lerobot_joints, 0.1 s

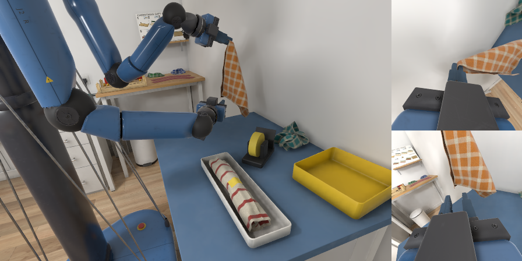R joints -8 -3 79 100 -50 -98, 516 12 161, 55 84 -3, 83 -55 -15, 27. L joints -30 9 120 -41 -76 -56, 591 80 376, 89 22 -41, -39 -10 -91, 2. Torso joints 761. Base. Camera 275 -688 397, 18 89 -42, 97 -24 -10
{"right_j1.pos": -7.5, "right_j2.pos": -3.1, "right_j3.pos": 79.2, "right_j4.pos": 99.6, "right_j5.pos": -50.2, "right_j6.pos": -98.4, "right_grip.pos": 29, "left_j1.pos": -30.5, "left_j2.pos": 9.3, "left_j3.pos": 120.3, "left_j4.pos": -41.2, "left_j5.pos": -75.9, "left_j6.pos": -56.1, "left_grip.pos": 2, "t1.pos": 760.7, "forward.pos": 0.0, "left.pos": 0.0, "turn_left.pos": 0.0}

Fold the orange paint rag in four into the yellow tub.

{"right_j1.pos": -8.2, "right_j2.pos": 0.3, "right_j3.pos": 74.3, "right_j4.pos": 101.1, "right_j5.pos": -53.6, "right_j6.pos": -98.3, "right_grip.pos": 29, "left_j1.pos": -30.5, "left_j2.pos": 9.3, "left_j3.pos": 120.3, "left_j4.pos": -41.2, "left_j5.pos": -75.9, "left_j6.pos": -56.2, "left_grip.pos": 0, "t1.pos": 760.7, "forward.pos": 0.0, "left.pos": 0.0, "turn_left.pos": 0.0}
